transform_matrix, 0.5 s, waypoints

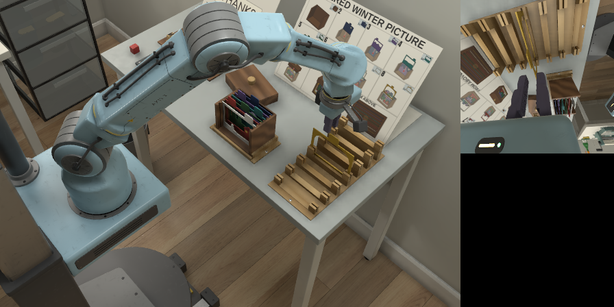R 540 -291 172, 0 0 -100, -100 0 0, 15. Camera -168 -731 1040, 42 48 -77, 74 -67 -1
matrix: 0.003 -1.000 -0.004 0.540 -1.000 -0.003 0.002 -0.291 -0.003 0.004 -1.000 0.172; gripper: 0.015

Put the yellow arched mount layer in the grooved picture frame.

matrix: 0.005 -1.000 -0.001 0.552 -1.000 -0.005 -0.002 -0.305 0.002 0.001 -1.000 0.136
